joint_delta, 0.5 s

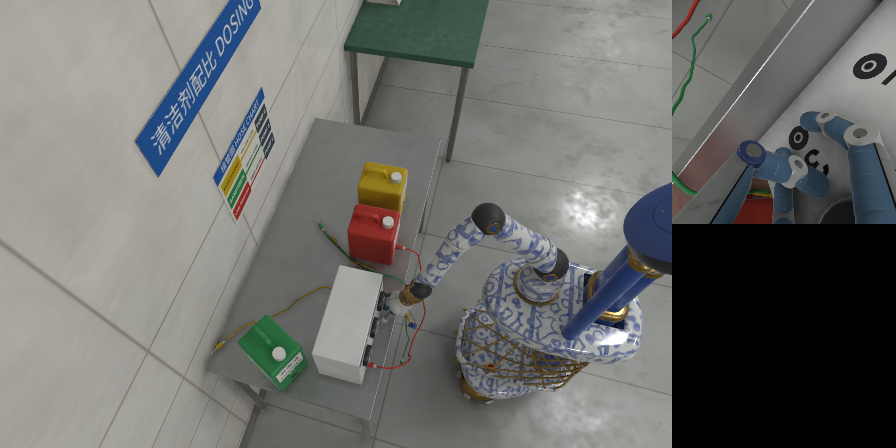R joints -4 40 27 111 103 -21 -99, 554 214 859, 42 10 -90, 88 19 43, 38, tips 0 29 102, 23 13 147, -22 12 145. Torso joints 536. Base. Camera 420 862 2559, 21 -48 -85, -95 -29 -8

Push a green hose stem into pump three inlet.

R505503505493507496481504t500500500i500500501m501513505 B500500500
